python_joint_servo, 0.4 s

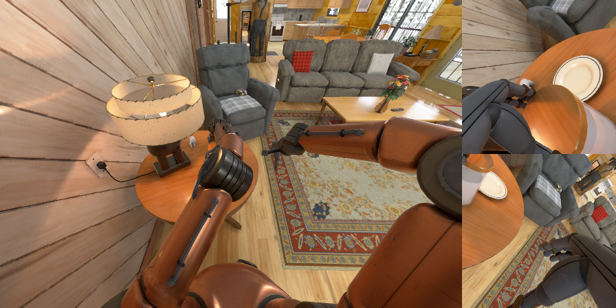R joints 1 18 8 112 -62 25 51, 516 -167 230, 0 0 -100, 100 0 0, 81, tips 13 -10 103, 18 89 104, 3 90 105, -11 90 102. L joints -44 74 -67 67 29 36 26, 672 90 160, 2 0 -100, -89 -46 -2, 81, tips 13 21 97, 17 -89 104, 3 -87 105, -10 -84 102. Torso joints 11. Camera 62 2 685, 73 2 -69, 2 -100 0
right.servo_j([0.010, 0.311, 0.141, 1.960, -1.080, 0.442, 0.895])
right.gripper.move(0.081)
right.move_thumb(0.013, -0.010, 0.103)
right.move_index(0.018, 0.089, 0.104)
right.move_middle(0.003, 0.090, 0.105)
right.move_ring(-0.011, 0.090, 0.102)
left.servo_j([-0.759, 1.288, -1.172, 1.168, 0.512, 0.621, 0.449])
left.gripper.move(0.081)
left.move_thumb(0.013, 0.021, 0.097)
left.move_index(0.017, -0.089, 0.104)
left.move_middle(0.003, -0.087, 0.105)
left.move_ring(-0.010, -0.084, 0.102)
torso.move(0.011)

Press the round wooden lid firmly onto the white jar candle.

right.servo_j([0.011, 0.317, 0.142, 1.953, -1.076, 0.445, 0.890])
left.servo_j([-0.745, 1.311, -1.156, 1.169, 0.517, 0.603, 0.453])
left.move_thumb(0.013, 0.019, 0.098)
left.move_index(0.017, -0.082, 0.106)
left.move_middle(0.003, -0.089, 0.104)
